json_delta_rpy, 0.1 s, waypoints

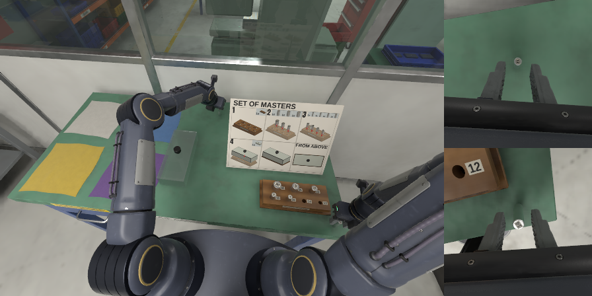R 251 -391 892, -1 0 -100, -18 -98 0, 34. L 765 88 937, 55 -18 -82, -31 -95 0, 32. Base. Head 5 54. Camera 46 5 1579, 58 5 -81, 9 -100 0

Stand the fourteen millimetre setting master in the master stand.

{"right": {"position": {"x": 0.2, "y": 0.1, "z": 0.3}, "rotation": {"roll": 0.3, "pitch": -0.6, "yaw": 0.2}, "grip": 0.00}, "left": {"position": {"x": -0.2, "y": 0.6, "z": 0.1}}, "base": {"forward": 0.1, "left": 0.2, "turn_left": 0.0}, "head": {"pan": -0.2, "tilt": 0.0}}
